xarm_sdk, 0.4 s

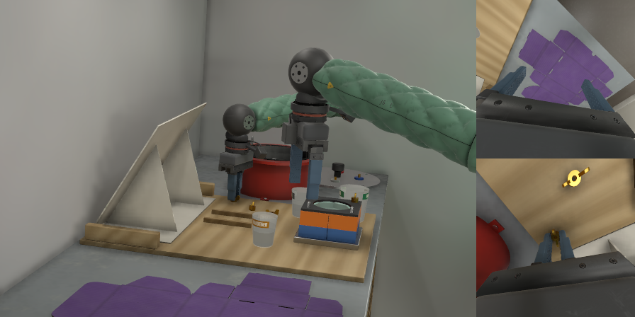R 813 -488 29, 0 1 -100, 64 77 1, 16. L 824 197 234, 0 0 -100, 0 100 0, 110. Base. Camera 1236 1571 576, -20 -96 -21, -98 19 7
right.set_servo_cartesian([813.2, -488.3, 29.4, 179.5, -0.2, 140.1])
right.set_gripper_position(124)
left.set_servo_cartesian([824.2, 196.7, 233.8, 179.9, -0.1, -180.0])
left.set_gripper_position(850)
base.move(0.0, 0.0, 0.0)

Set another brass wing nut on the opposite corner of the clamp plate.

right.set_servo_cartesian([799.9, -445.0, 64.7, 179.5, -0.2, 140.1])
right.set_gripper_position(1)
left.set_servo_cartesian([824.0, 196.5, 233.9, 179.9, -0.1, -180.0])
